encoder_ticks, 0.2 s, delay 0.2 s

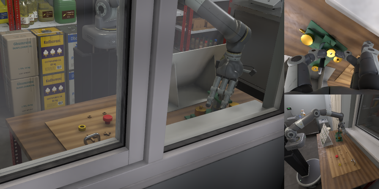R joints -18 61 -10 50 -17 81 54, 781 165 956, 1 -4 -100, 40 -91 4, 22, tips 0 -26 158, 30 105 172, 0 20 160, -30 104 172. Torso joints 802. Base. Camera 1800 -945 1641, -75 51 -43, 54 84 6
1846,2747,1939,2620,1859,2971,2660,22,0,-26,158,30,105,172,0,20,160,-30,104,172,802,0,0,2048

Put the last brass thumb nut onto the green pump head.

1825,2765,1885,2601,1904,2995,2901,7,0,-22,157,30,111,168,0,15,158,-30,110,168,802,0,0,2048
